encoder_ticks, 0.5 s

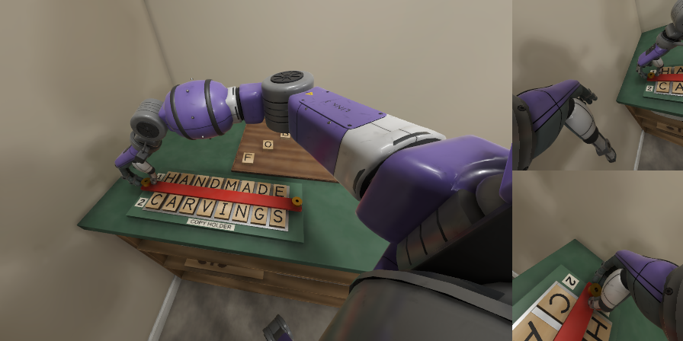R joints 111 26 -95 79 82 -45 8, 611 -8 56, -1 0 -100, 68 73 -1, 30, tips 14 24 124, 24 69 126, 6 69 125, -10 40 66. L joints 89 56 -30 132 66 -109 54, 445 221 247, 0 0 -100, -100 0 0, 96, tips 15 12 123, 21 -106 124, 4 -106 125, -13 -107 122. Torso joints 418. Base. Head -40 47. Camera 152 -51 448, 52 -44 -73, -64 -76 0
3313,2347,964,2944,2977,1539,2141,30,14,24,124,24,69,126,6,69,125,-10,40,66,3062,2687,1705,3549,2801,807,2661,96,15,12,123,21,-106,124,4,-106,125,-13,-107,122,418,0,0,2048,1591,2584

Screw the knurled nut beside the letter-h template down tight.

3247,2266,1108,2698,3274,1349,1455,30,14,24,125,24,69,126,6,69,125,-10,40,65,3063,2687,1705,3550,2801,805,2662,96,15,12,123,21,-106,124,4,-106,125,-13,-107,122,418,0,0,2048,1591,2584
